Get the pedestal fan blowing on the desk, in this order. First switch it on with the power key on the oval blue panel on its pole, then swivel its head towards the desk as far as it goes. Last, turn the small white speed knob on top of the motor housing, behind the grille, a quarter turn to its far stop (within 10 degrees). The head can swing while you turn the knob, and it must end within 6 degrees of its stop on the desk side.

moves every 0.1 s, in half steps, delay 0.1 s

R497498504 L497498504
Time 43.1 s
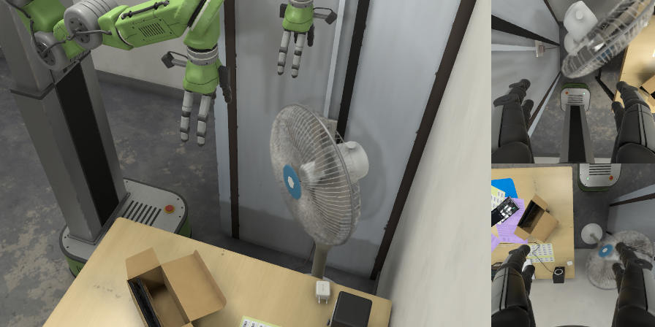C546 R483677457500600500534500594126t518426647i518574647m482574647r482426647e421641495 L536687530500600500466500406126t518574647i518426647m482426647r482574647e473640573

R499490503499500498500 L494502505499498494500
R503476501497500495500 L486508507497496486500
R506462499497500488500 L476516510498492477500
R506452499496500487500 L469518510496490469500
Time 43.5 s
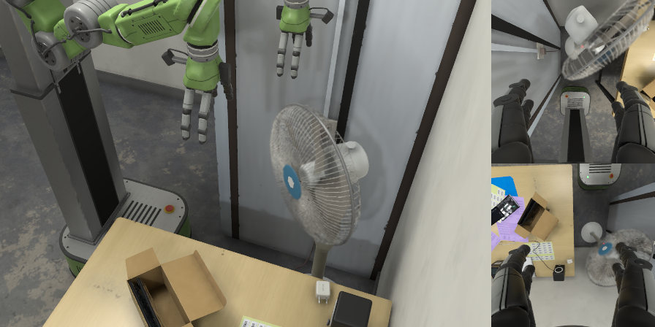C546 R485674457502600499534500594126t518426647i518574647m482574647r482426647e421641495 L535688531507600499468501405126t518574647i518426647m482426647r482574647e470644574

R509446500495500485500 L465520510496490464500
R511444499495500485500 L465522510496490464500
R511444499494500483500 L467526510497490466500
R513446498495500485500 L468528507497490466500
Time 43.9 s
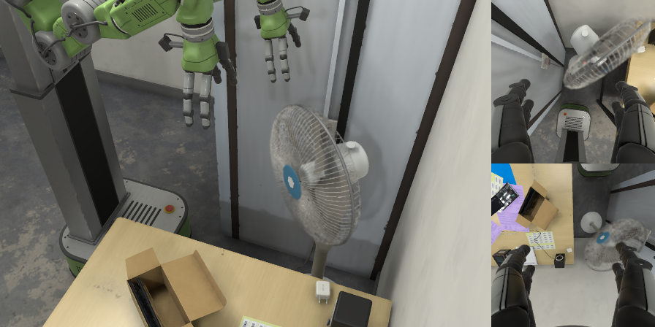C546 R487663456513599496534500594126t518426647i518574647m482574647r482426647e421638495 L529692532532595496476504403126t518574647i518426647m482426647r482574647e456662579

R513446498495500485500 L464530500498492463500
R513446498495500485500 L461532492498496463500
R510446497494500483500 L455536484498500463500
R510446497494500483500 L450538480499502462500
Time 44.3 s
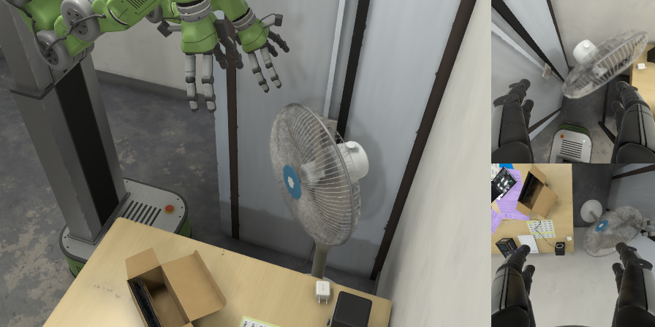C546 R490652455524597492534500594126t518426647i518574647m482574647r482426647e422636494 L522698532555583496482507402126t518574647i518426647m482426647r482574647e441678584

R511446499495500485500 L449540478499504462500
R513444498495500485500 L451542477500504460500
R513446498494500483500 L454542478499504461500
R513446498494500483500 L455542475499504462500
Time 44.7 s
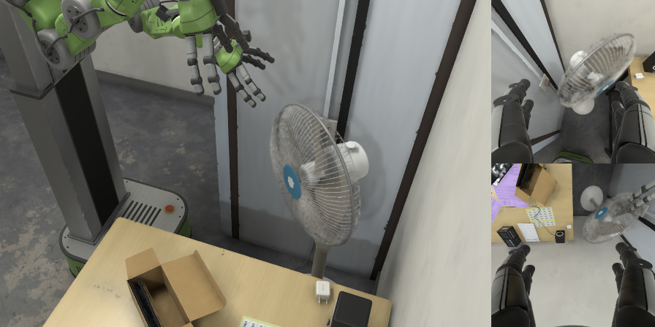C546 R493641454534593488534500594126t518426647i518574647m482574647r482426647e423634493 L513706527576565493482511402126t518574647i518426647m482426647r482574647e427691591

R511448499495500485500 L462540476499504462500
R509454500496500487500e505484497 L469542477499504461500e482520513
R507462501495500489500 L476542478499506461500
R505468502496500491500 L481542478499506461500
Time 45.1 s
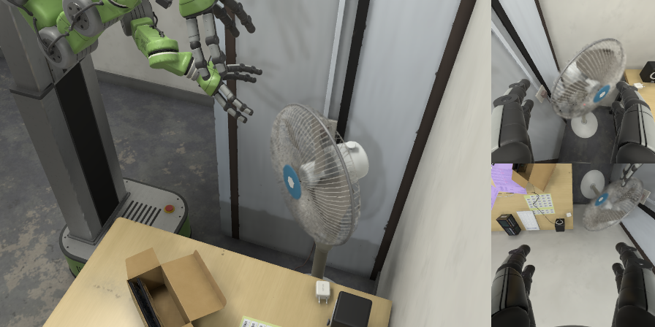C546 R496631453543589485534500594126t518426647i518574647m482574647r482426647e425631491 L506714521590542491483514402126t518574647i518426647m482426647r482574647e419698597

R504480503e505498497 L485542478499506462500e493534499
R501490502498500496500 L489540478499504462500
L489538478499504462500
L490534480499504465500
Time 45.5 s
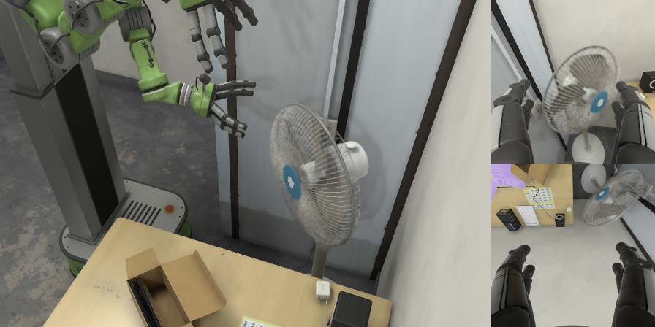C546 R497627453546587483534500594126t518426647i518574647m482574647r482426647e425630491 L503722516598516488485518403126t518574647i518426647m482426647r482574647e417704598

L489534483498504470500
L491528487498504474500
L491518491499504480500
hold
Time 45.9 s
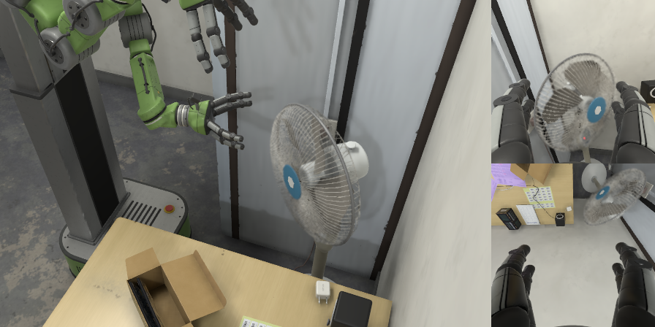C546 R497627452546587483534500594126t518426647i518574647m482574647r482426647e425630491 L502728512599495485486520403126t518574647i518426647m482426647r482574647e418706592

hold
hold
hold
hold
R495498504 L498498505
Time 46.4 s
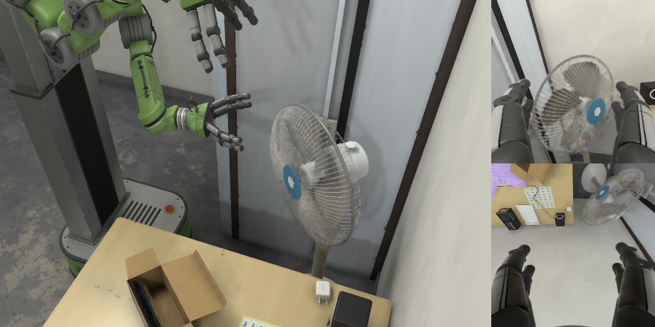C546 R497627453546587483534500594126t518426647i518574647m482574647r482426647e425630491 L501728512598493484486521403126t518574647i518426647m482426647r482574647e418706591

R496498506
hold
hold
hold
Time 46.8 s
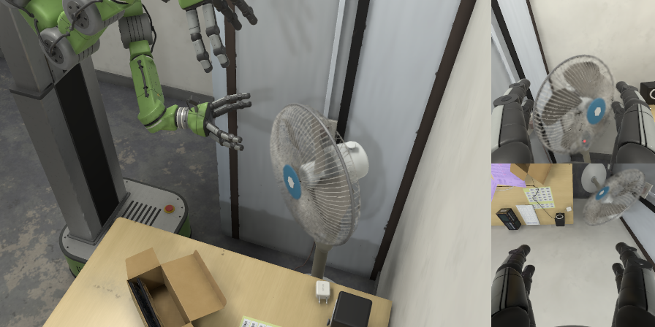C546 R497627453546587483534500594126t518426647i518574647m482574647r482426647e425630491 L501728512598493484486521403126t518574647i518426647m482426647r482574647e418706592

L499498503t500494503i500503502m500503502r500497502
Lt500466510i500516506m500516506r500481507
Lt500434508i500538510m500538510r500459510
Lt500412492i500550508m500550508r500448508
Lt500418474i500547503m500547503r500453502
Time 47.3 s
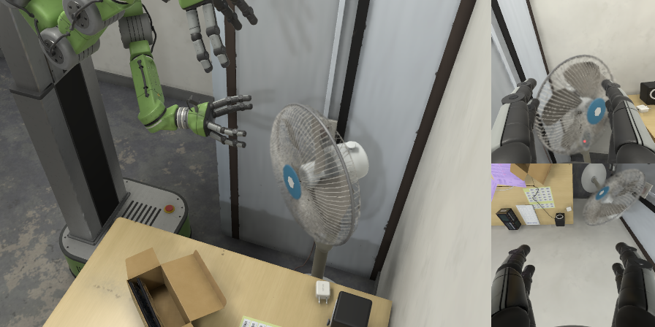C546 R497627453546587483534500594126t518426647i518574647m482574647r482426647e425630491 L501728512599493484486521403084t518541657i518441652m482441652r482557653e418706592

Lt500449475i500529500m500529500r500471499
Lt500478485i500516499
Lt499492494i500513499m500506499r500494499
Lt496498497i500526491m500508492r500493492
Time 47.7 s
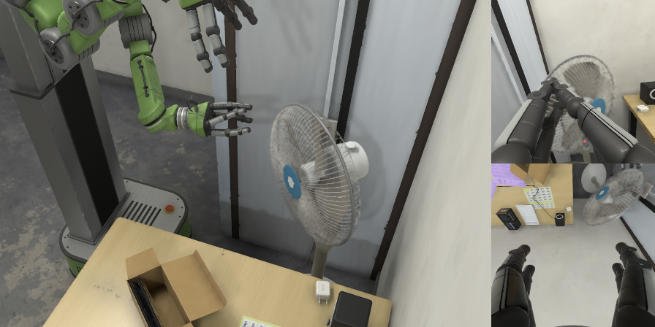C546 R497627453546587483534500594126t518426647i518574647m482574647r482426647e425630491 L501728512598493484486521403000t518475643i518466658m482484656r482513656e418706592

Lt489509500i500526474m500508476r500494477
Lt485519502i500522458m500502460r500500460
Lt487519502i500516460m500497464r500504464
Lt495511500i500505470m500497474r500505477
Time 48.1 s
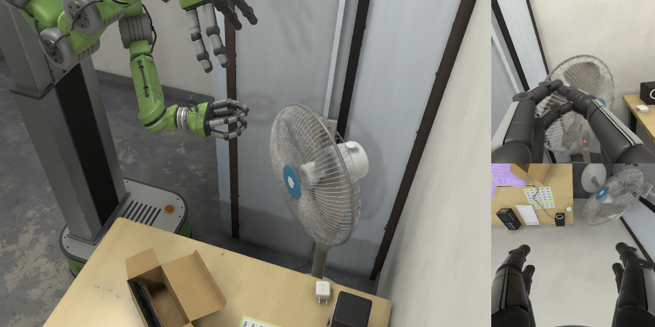C546 R497627453546587483534500594126t518426647i518574647m482574647r482426647e425630491 L501728512599493484486521403000t507486644i518482640m482493635r482506635e418706592

Lt496507500i500496491m500498491r500503488
Lt498504500i500497497m500497497r500503495
Li500499497m500498498
Re502500499 L499500503t500499500e501498497
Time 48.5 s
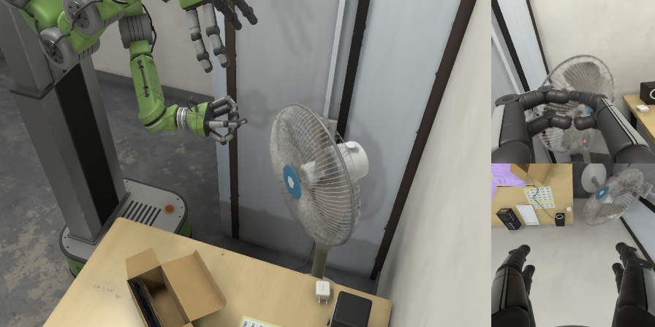C546 R497627453546587483534500594126t518426647i518574647m482574647r482426647e425630491 L501728512598493484486521403000t500500646i518488612m482490611r482510609e418706592

R497504504 L499504503t500499500e501500497
R497510504 L497510504i500500499e501508497
R497518504e502518499 L497518504t500500501i500501499e500520500
R497524504e502526499 L499524503e502530499
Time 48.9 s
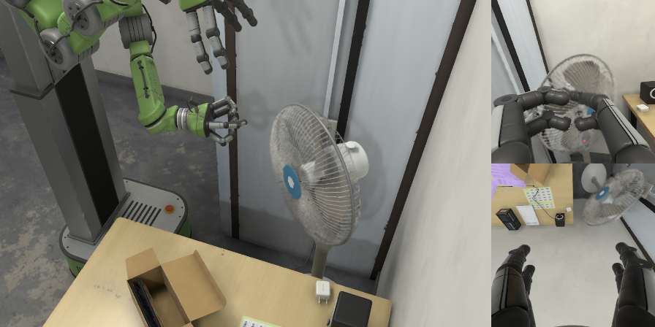C546 R497629453546587483534500594126t518426647i518574647m482574647r482426647e425632491 L501729512599493484486521403000t500500646i518488609m482489609r482511609e418707592

R498530505e504532498 L499532503e502536499
R500536504e504538498 L499538503e501540497
R499542503e502544499 L499544503e501546497
R497548504e502550499 L499548503e501550497
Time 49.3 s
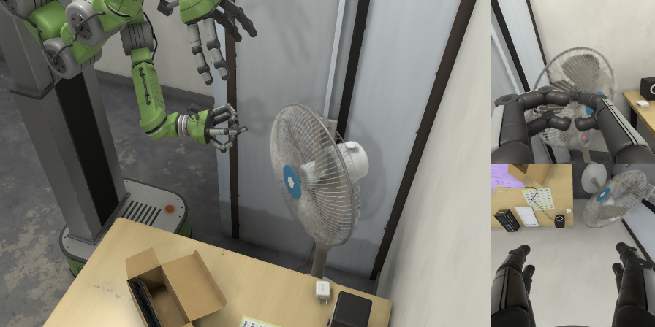C546 R497635453546587483534500594126t518426647i518574647m482574647r482426647e425638492 L501736512599493484486521403000t500500647i518489608m482489609r482511609e418714592

R497554504e502556499 L498554501e503550496
R497560504e502560499 L498558501e503548492
R497552504e502552499 L499552503e503546496
R497546504e502548499 L499546503e502546499
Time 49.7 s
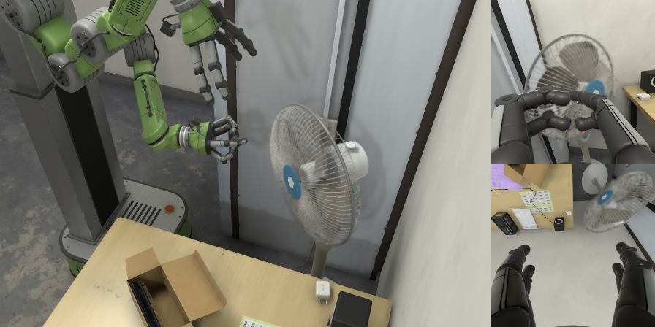C546 R497647453546587483534500594126t518426647i518574647m482574647r482426647e425650492 L501748512598493484486521403000t500500647i518489608m482489609r482511609e419724591

R498540505e504544498 L499542503e500546500
R498546505e504548498 L497546504e501548497
R497546504e502548499 L499546503e501548497
R499546503e502546499 L499546503e501548497
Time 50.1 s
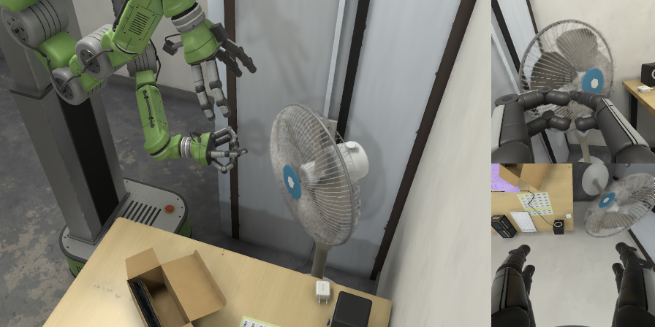C546 R497657453546587483534500594126t518426647i518574647m482574647r482426647e425660492 L501758512599493484486521403000t500500647i518489608m482489609r482511609e419734591

R499546503e504546498 L499546503e501546497
R499542503e504544498 L499542503e500546500
R497544504e502546499 L498544501e502546499
R497544504e502546499 L499546503e501546497
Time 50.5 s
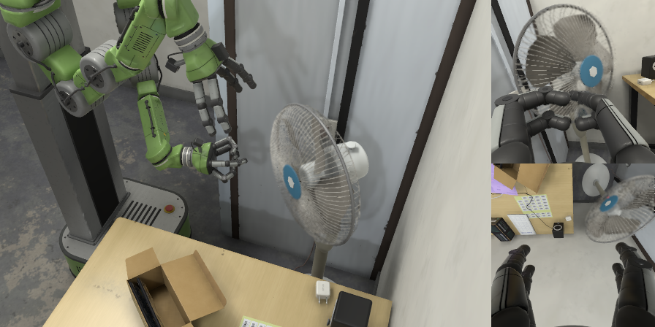C546 R497667453546587483534500594126t518426647i518574647m482574647r482426647e425670492 L501768512598493484486521403000t500500647i518489608m482489609r482511609e419744591

R497544504e502544499 L499544503e502546499
R497544504e504546498 L499544503e502546499
R497542504e504544498 L498542501e500546500
R499544503e504544498 L498544501e500546500
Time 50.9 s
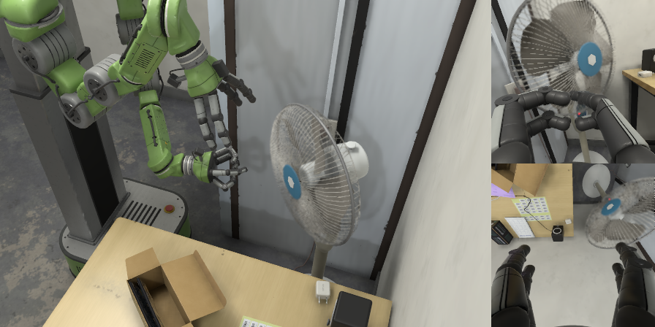C546 R497677453546587483534500594126t518426647i518574647m482574647r482426647e425679492 L501777512599493484486521403000t500500647i518489608m482489609r482511609e419754591

R499546503e502546499 L499546503e501546497
R497542504e502544499 L499544503e502546499
R497542504e502544499 L499542503e500546500
R497544504e504546498 L499546503e502546499
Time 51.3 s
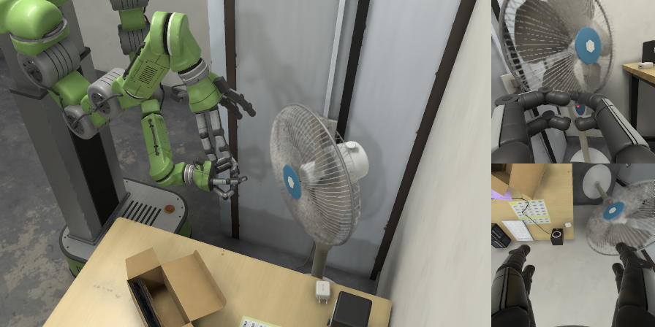C546 R497686453546587483534500594126t518426647i518574647m482574647r482426647e425689492 L501787512599493484486521403000t500500647i518489608m482489609r482511609e419763591

R499546503e504548498 L499546503e501546497
R499544503e504546498 L498546501e501546497
R499544503e502546499 L498544501e500546500
R497542504e502544499 L499542503e500546500
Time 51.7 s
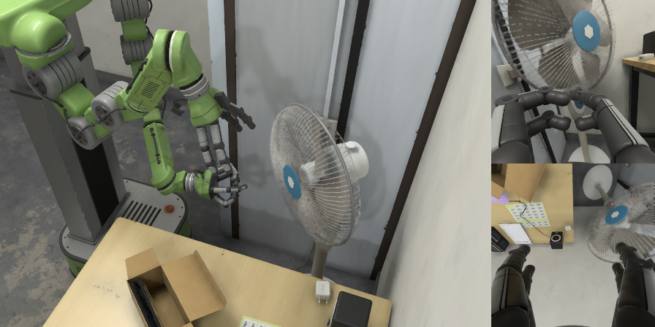C546 R497696453546587483534500594126t518426647i518574647m482574647r482426647e425699491 L501797512599493484486521403000t500500647i518489608m482489609r482511609e419773591

R497542504e502544499 L499540503e500544500
R497544504e502544499 L499544503e501544497
R499542503e502544499 L498544501e501544497
R499540503e504542498 L498542501e500544500
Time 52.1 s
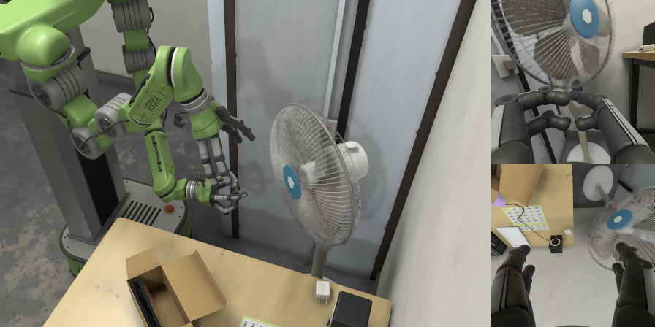C546 R497705453546587483534500594126t518426647i518574647m482574647r482426647e425708492 L501806512599493484486521403000t500500647i518489608m482489609r482511609e419782591

R499542503e504544498 L499542503e500544500
R497544504e502546499 L499544503e502544499
R497542504e502544499 L499542503e502544499
R499540503e502540499 L498540501e500544500
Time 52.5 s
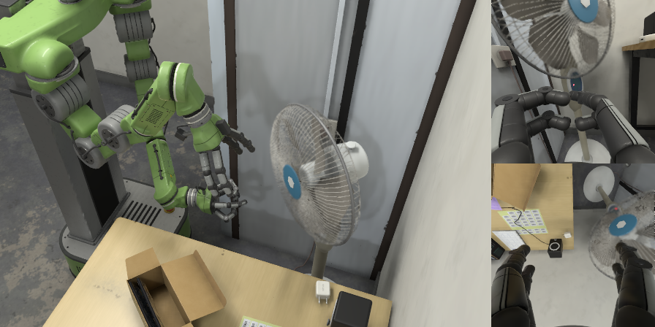C546 R497715453546587483534500594126t518426647i518574647m482574647r482426647e425717491 L501815513599493484486521403000t500500647i518489608m482489609r482511609e419792591

R499540503e502540499 L499540503e500544500
R499536503e504538498 L501536502e500542500
R497530504e504532498 L501530502e501542502
R497522504e504526498 L498524501e499534503
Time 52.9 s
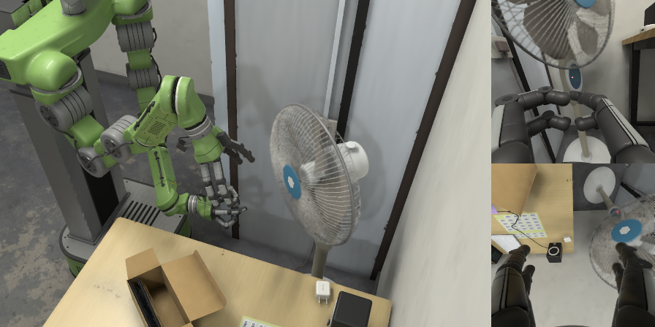C546 R497723453546587483534500594126t518426647i518574647m482574647r482426647e425726491 L501824513599493484486521403000t500500647i518489608m482489609r482511609e419801591

R499516503e502518499 L498516501e500522500
R499510503e502510499 L498510501e501510497
Re502506499
hold
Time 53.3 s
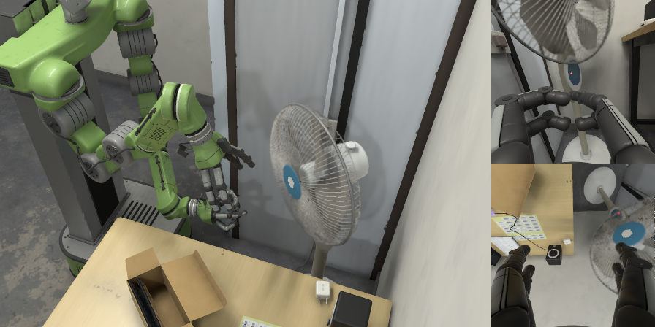C546 R497727453546587483534500594126t518426647i518574647m482574647r482426647e425730491 L501828512599493484486521403000t500500647i518489608m482489609r482511609e418806592

hold
hold
R499508503e502510499 L499508503e502508499
R499522503e502522499 L499522503e502522499
R499536503e502538499 L499536503e501536497
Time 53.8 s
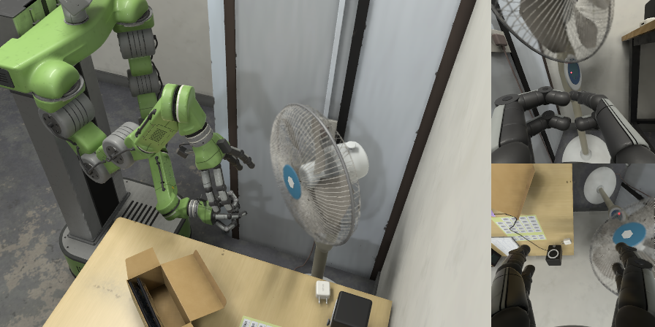C546 R497728453546587483534500594126t518426647i518574647m482574647r482426647e425731491 L501829513599493484486521403000t500500647i518489608m482489609r482511609e418806592

R499546503e502548499 L500546500e502540495
R499552503e502552499 L500552500e502542495
R497546504e502548499 L499546503e501544497
R497540504e502542499 L499542503e500544500
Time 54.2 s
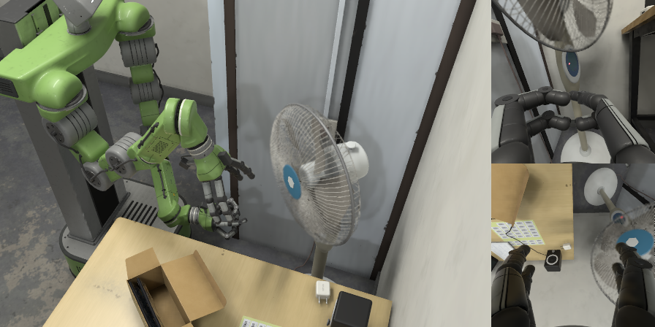C546 R497739453546587483534500594126t518426647i518574647m482574647r482426647e425740492 L501839512598493484486521403000t500500647i518489608m482489609r482511609e419814591

R497540504e502542499 L499542503e500544500
R499542503e502542499 L498542501e502544499
R499542503e502542499 L498542501e502544499
R499540503e502542499 L500542500e502544499
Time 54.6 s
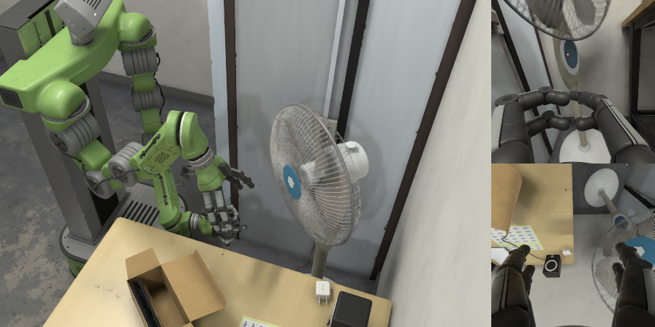C546 R497748453546587483534500594126t518426647i518574647m482574647r482426647e425749492 L501848512598493484486521403000t500500647i518489608m482489609r482511609e419824591

R499542503e504544498 L501544502e502544499
R499540503e504542498 L499540503e500544500
R498532501e502536499 L499534503e499542503
R498520501e502522499 L498520501e499534503
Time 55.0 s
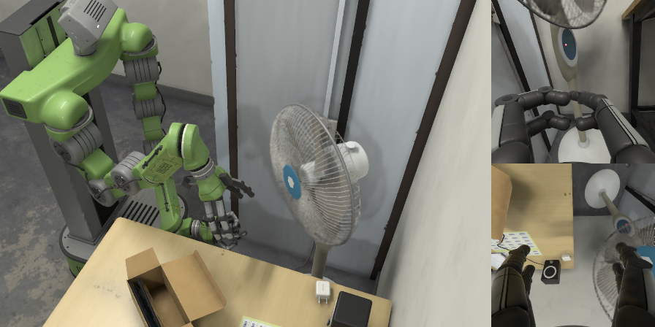C546 R497756453546587483534500594126t518426647i518574647m482574647r482426647e425758492 L501857513599493484486521403000t500500647i518489608m482489609r482511609e419833591

R497506504e502508499
hold
hold
hold
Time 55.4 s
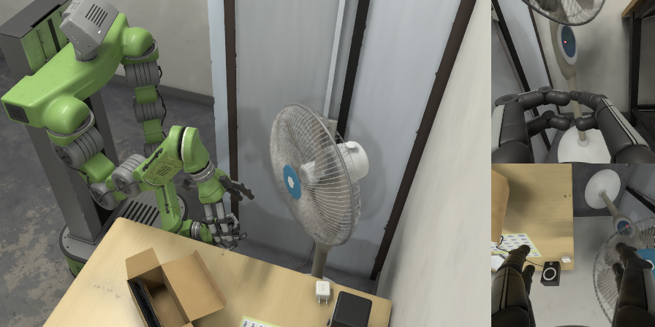C546 R497758453546587483534500594126t518426647i518574647m482574647r482426647e425761492 L501859513598493484486521403000t500500647i518489608m482489609r482511609e418837592

hold
L519486489
L539472474
L558458460
L568452453
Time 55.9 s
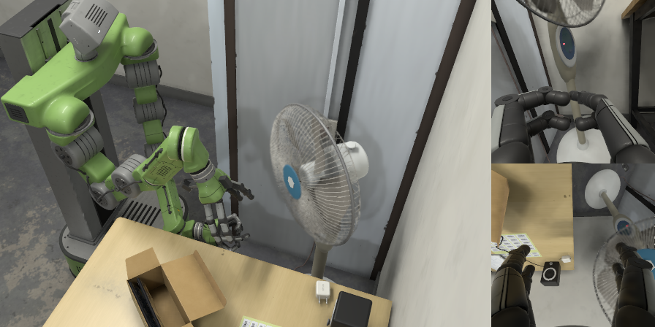C546 R497758453546587483534500594126t518426647i518574647m482574647r482426647e425761492 L505856510598493484486521403000t500500647i518489608m482489609r482511609e420836589

L576446450
L576446450
L576448451
L578448455
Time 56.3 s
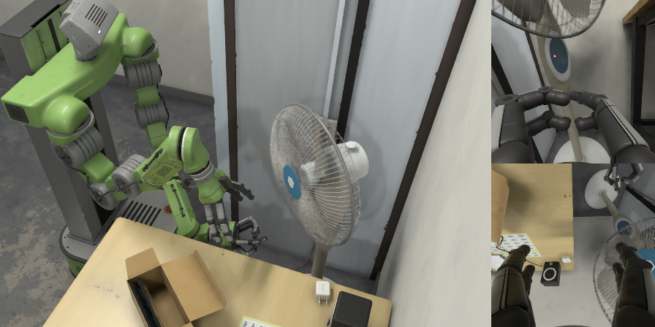C546 R497758453546587483534500594126t518426647i518574647m482574647r482426647e425761492 L520846499599492485487521403000t500500647i518489608m482489609r482511609e428830577

L581456469
L578466486
R499498503 L570482506
L556490515
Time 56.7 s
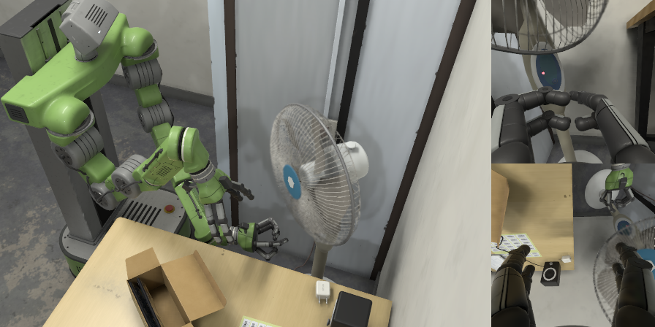C546 R497758453546587483534500594126t518426647i518574647m482574647r482426647e425761492 L536837492599492485487521403000t500500647i518489608m482489609r482511609e438820566

L531498514
L510496506
hold
L499498503
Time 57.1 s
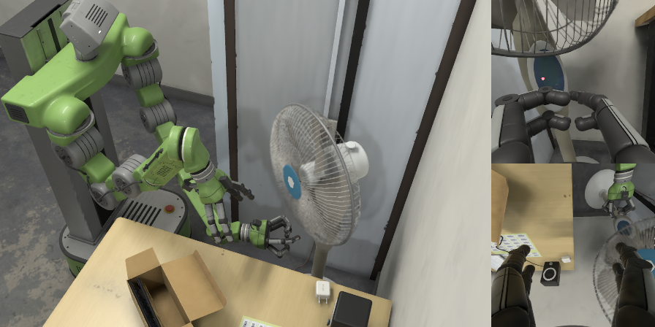C546 R497758453546587483534500594126t518426647i518574647m482574647r482426647e425761492 L544836494599493484486521403000t500500647i518489608m482489609r482511609e443819566

L502498504
L519498511500498500500
L536500518
L545500523501498502500
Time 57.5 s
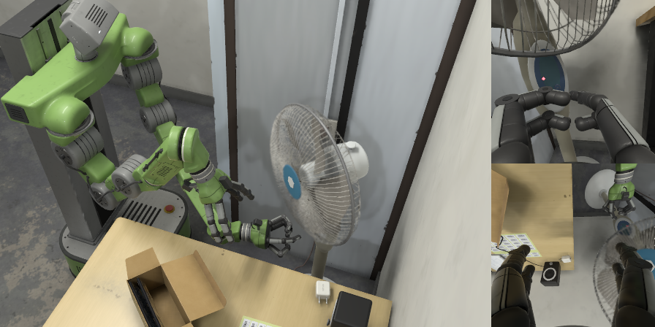C546 R497758453546587483534500594126t518426647i518574647m482574647r482426647e425761492 L546836495599493485487521403000t500500647i518489608m482489609r482511609e443818566

L544500527
L537496522
L529500519
L520498513
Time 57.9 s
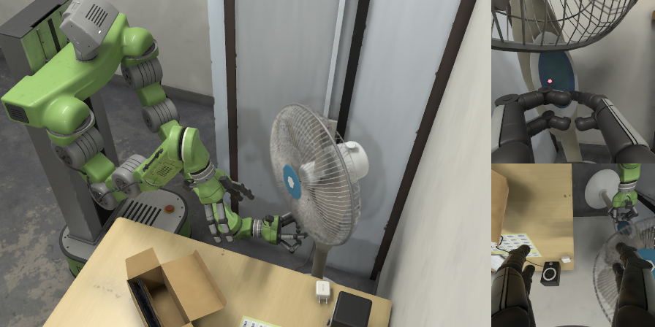C546 R497758453546587483534500594126t518426647i518574647m482574647r482426647e425761492 L555837499599494486487521403000t500500647i518489608m482489609r482511609e448816566

L514498511
L508498507
L503498505
L489498496
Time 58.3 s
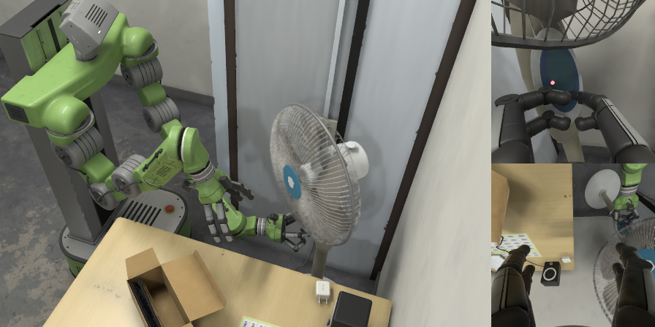C546 R497758453546587483534500594126t518426647i518574647m482574647r482426647e425761492 L558837500599494485487521403000t500500647i518489608m482489609r482511609e450815566

R499498503 L469498486
L439498472
R496498502 L415496463497500499500
L400496469496500502500
